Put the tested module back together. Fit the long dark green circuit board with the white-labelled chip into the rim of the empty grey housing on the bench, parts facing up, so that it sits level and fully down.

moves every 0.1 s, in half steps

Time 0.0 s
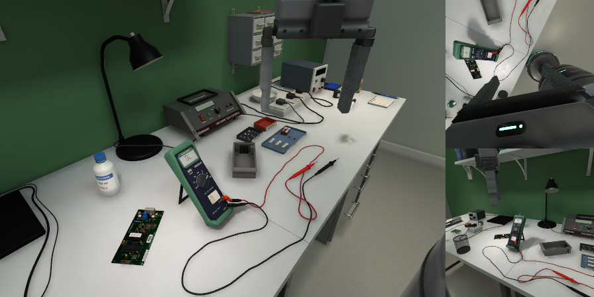C532 R531540342500600500600500494110e577433289

R500500500500500500460
R491506500500500500460
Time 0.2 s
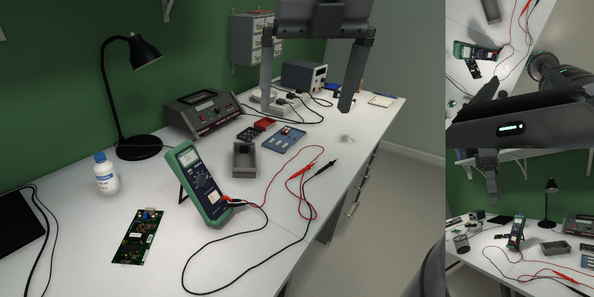C532 R531540342500600500600500494110e577433289

R475516501500500500460
R453530500
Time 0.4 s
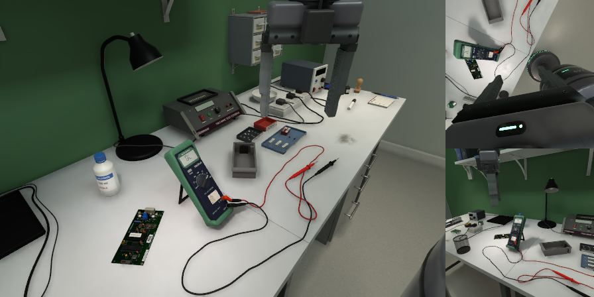C532 R527543342500600500600500494080e575434291

R436540498499500502460
R422548498501500503477
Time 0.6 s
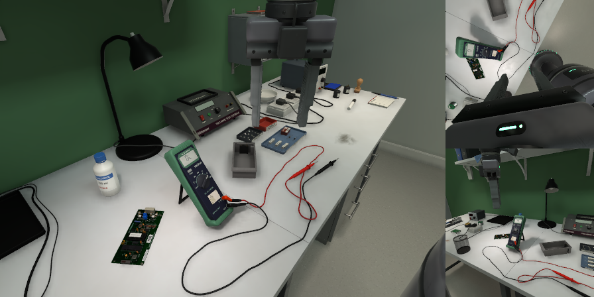C532 R519547342501600499600499494051e569436294

R415552499501502503500
R413554498
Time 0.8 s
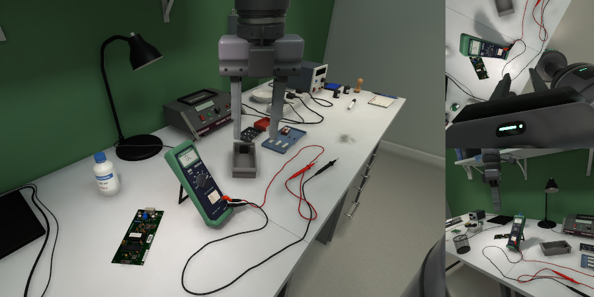C532 R510553342501600499600499493048e562439298

R413554498
R413554498502500505500
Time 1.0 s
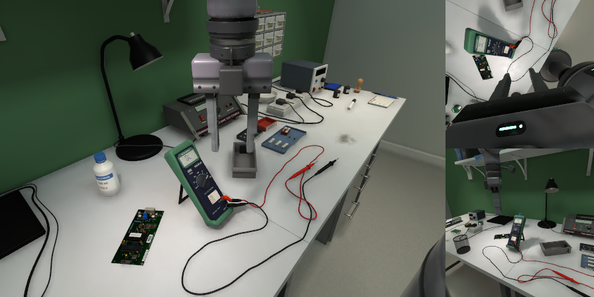C532 R501559342501600499600499493048e554444302

R413554498
R412552500500502504500
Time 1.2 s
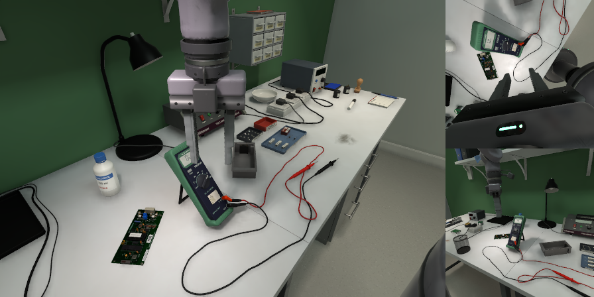C532 R491565342500600500600500493048e547449304

R412554500500502504500
R412554500
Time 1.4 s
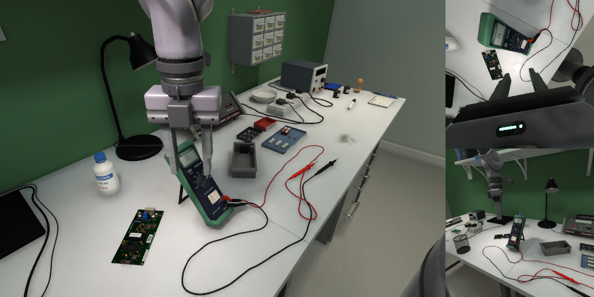C532 R482571342500600499600500492048e539456306

R413554498
R413554498502502505500
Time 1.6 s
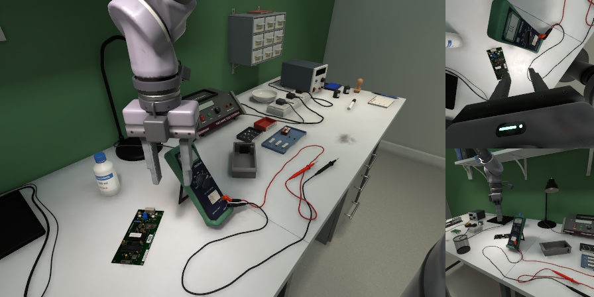C532 R473577342499600500600501492048e532463308

R412556500
R417562500
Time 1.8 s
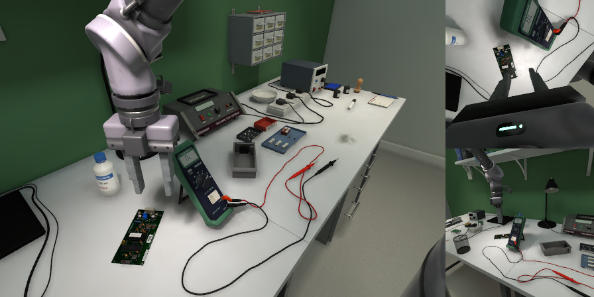C532 R463583342499600500600501491048e526472309

R423568501
R435572500
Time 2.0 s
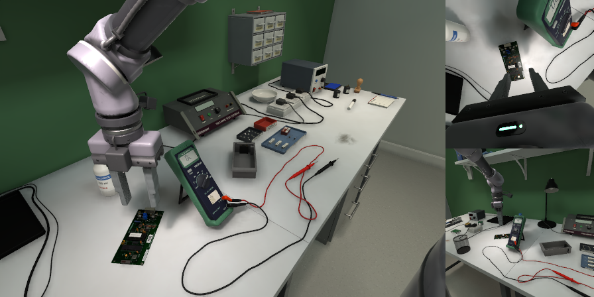C532 R457589342499600500600501491048e520482310

R448576500
R464568500
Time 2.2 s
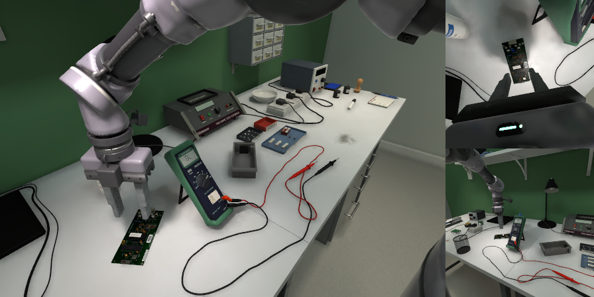C532 R451600341499600500600501491048e516493310

R481554502
R493532501
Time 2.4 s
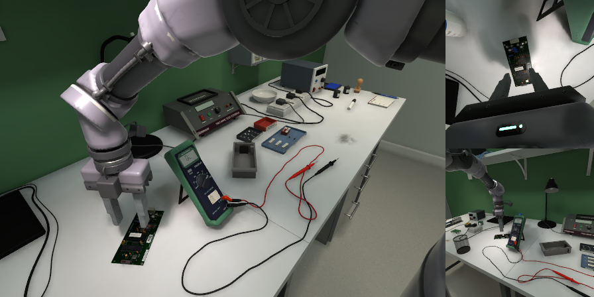C532 R449605341498600500600502492048e514499310

R497514501
hold
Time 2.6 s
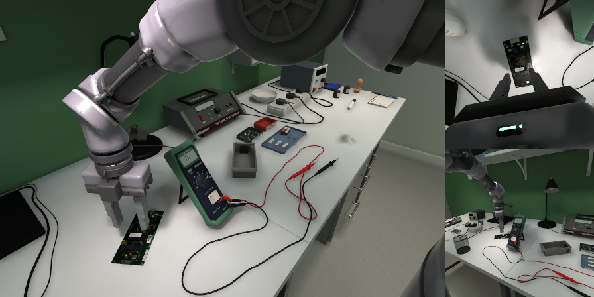C532 R449606341498600500600502492048e514500310

hold
R499500502
hold
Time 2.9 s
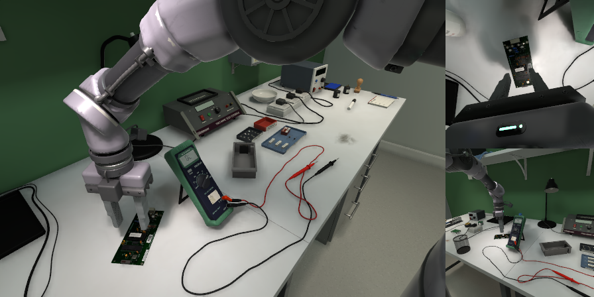C532 R449606342497600500600503492048e514500310

hold
R500520504508500502500
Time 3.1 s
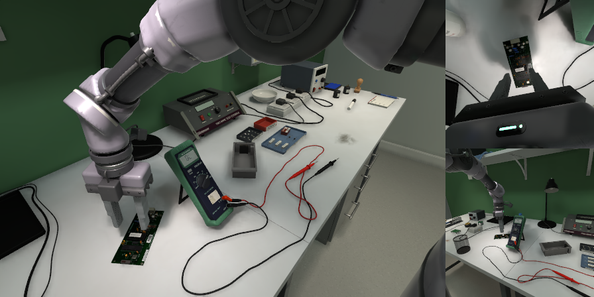C532 R449606342497600501600503491048e514500310

R501538507515500501500
R502544505512500499500
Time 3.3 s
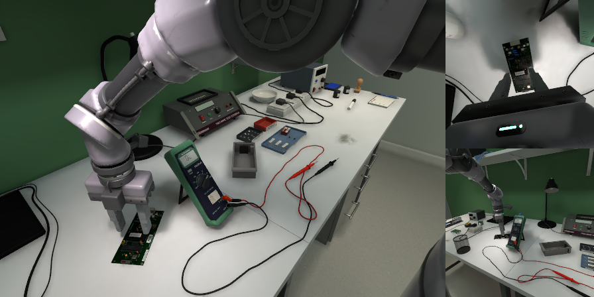C532 R449610342497600506600504492048e514501309

R501538503507500499500
R501526503
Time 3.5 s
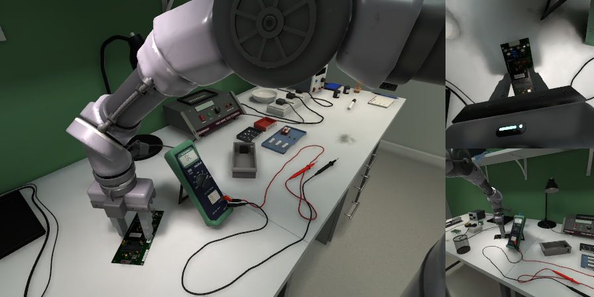C532 R449614343498600508600503492048e513504309

R500516500
R500510500
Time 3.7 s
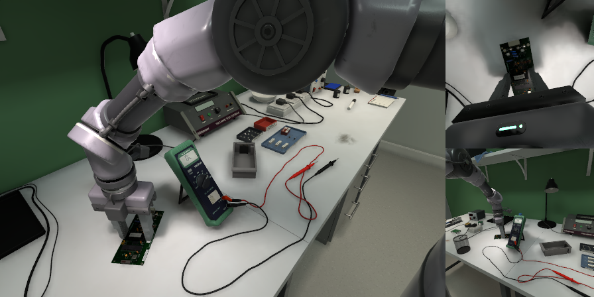C532 R449616343497600509600503492048e513505309

R500508500
hold
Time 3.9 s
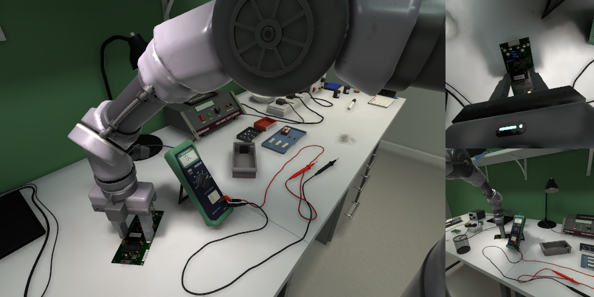C532 R449616343498600509600503492048e513506309

R500506500
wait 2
R500504500500500500495
R500502500
hold
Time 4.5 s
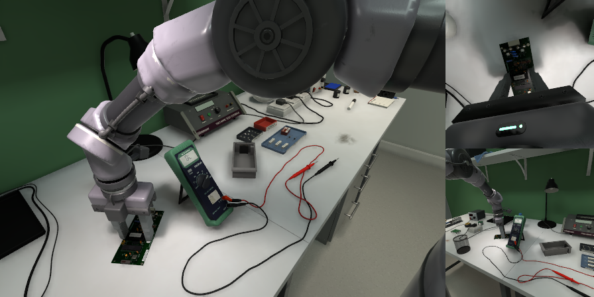C532 R449616343498600509600503492048e512506309

hold
R499502502499500502495
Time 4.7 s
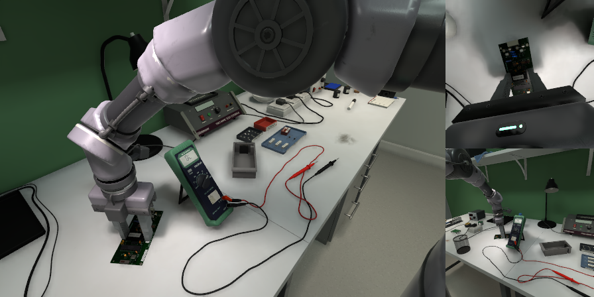C532 R450616343498600509600503492043e512506309

hold
R500502500502500501495
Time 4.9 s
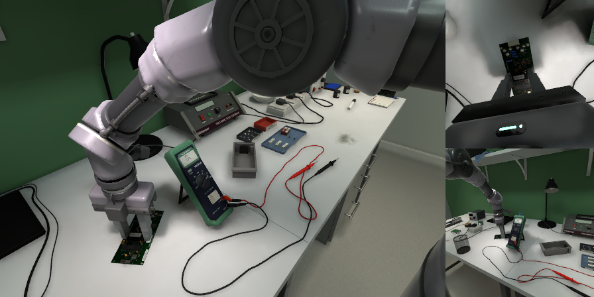C532 R449616343497600508600503492040e513506309

hold
hold
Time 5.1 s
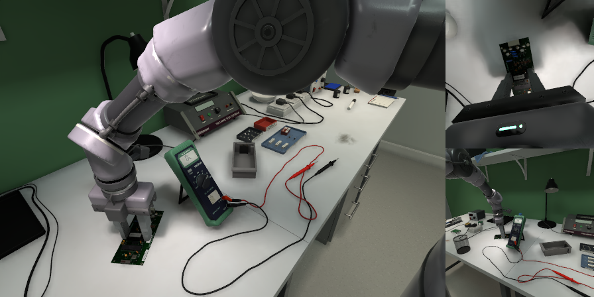C532 R449616343497600509600503492039e513506309

hold
R501488498
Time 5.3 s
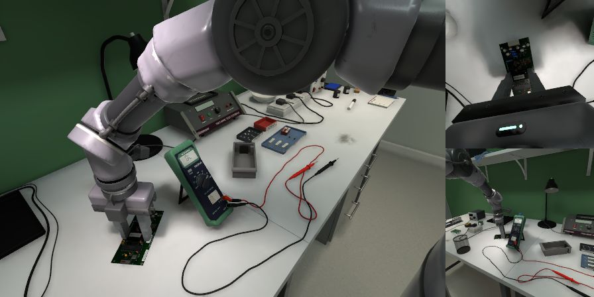C532 R450616343497600509600503492039e513506309

R505472496
R512454486
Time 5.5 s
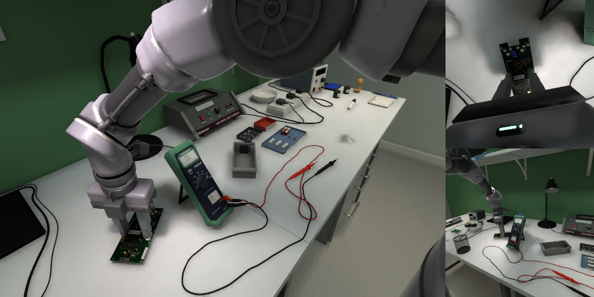C532 R450612342497600509600504492039e513502308

R519440476
R528426467
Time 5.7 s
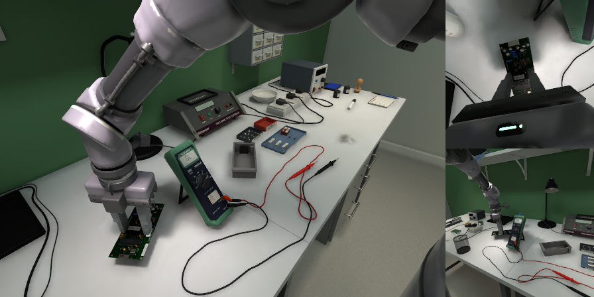C532 R452605339496599510600505492039e514494307

R535416457
R540412453
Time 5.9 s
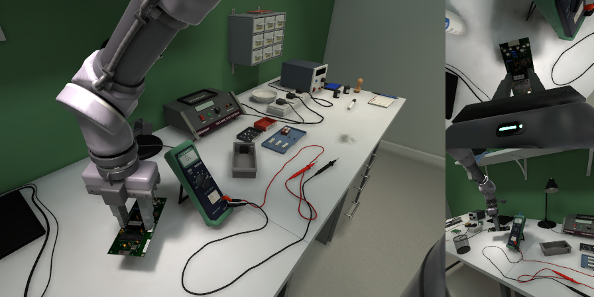C532 R456596334496599510600505492039e517483304

R544414453497500496500
R554418465
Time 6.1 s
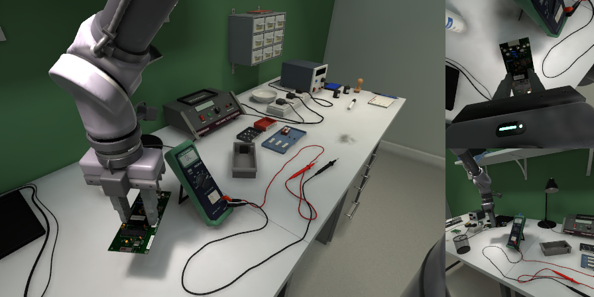C532 R461587330496599509600505492039e522472301

R566420480497500496500
R577430503498500495500
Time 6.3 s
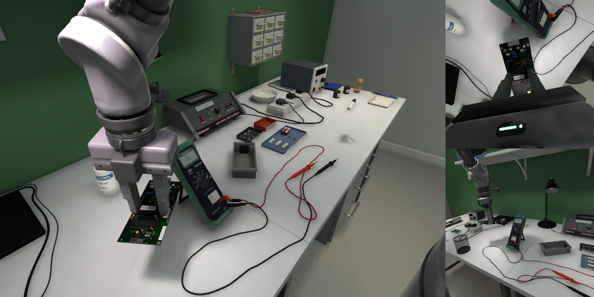C532 R469578328496600509600504492039e528463298

R584446525
R584462546498500495500
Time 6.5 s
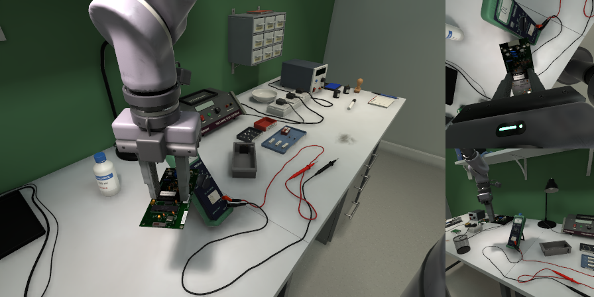C532 R478573332497600509600503492039e535456299

R583474561
R581486571
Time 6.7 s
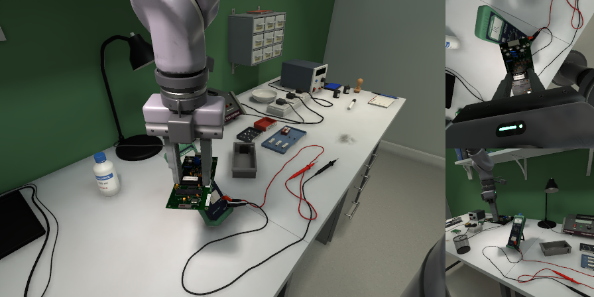C532 R485571337498600508600503492039e540452301

R574496579500498496500
R566506586
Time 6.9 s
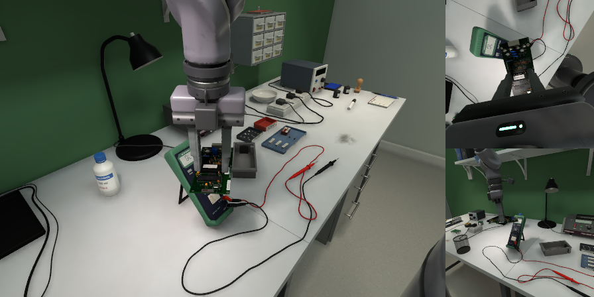C532 R495571347499600507600501493039e544451305

R557514590
R549520593499500497500
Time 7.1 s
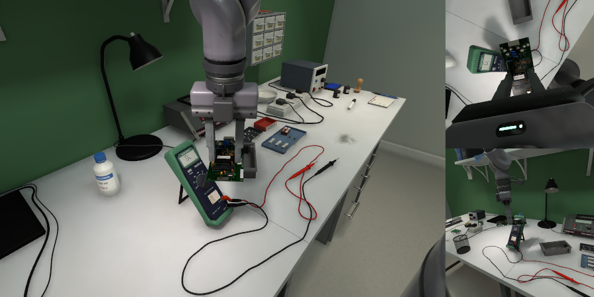C532 R501573357500600507600501493039e547452310

R542526593
R535534599502500496500
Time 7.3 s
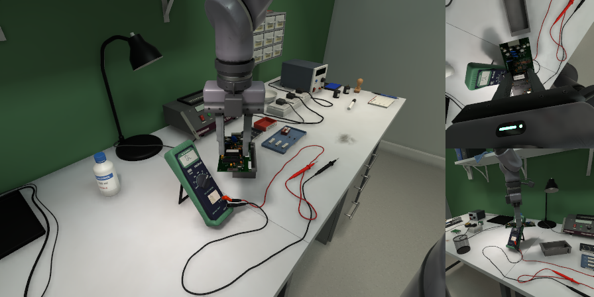C532 R505576367500600506600500493039e548456317

R528538598
R521540599
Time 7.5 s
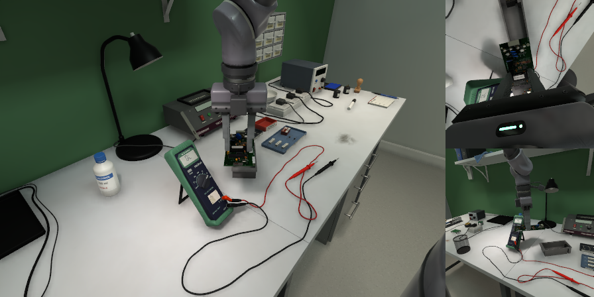C532 R508579375501600506600499493039e547461324

R517544599501498498500
R515546598
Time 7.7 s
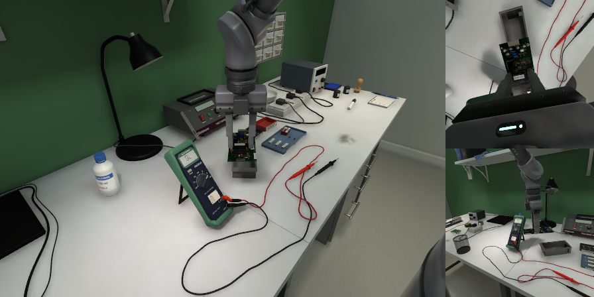C532 R510585388502600505600498494039e547469330

R513548597
R512548594
